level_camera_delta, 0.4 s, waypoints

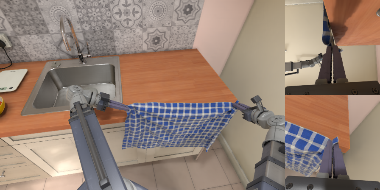R 473 584 504, -5 51 86, 94 -25 21, 3. L -79 577 476, 88 48 7, -12 6 99, 3. Camera 1555, 0 72 70, 100 0 0

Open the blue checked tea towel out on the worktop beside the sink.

R504498502499517529497 L500499501499500500502
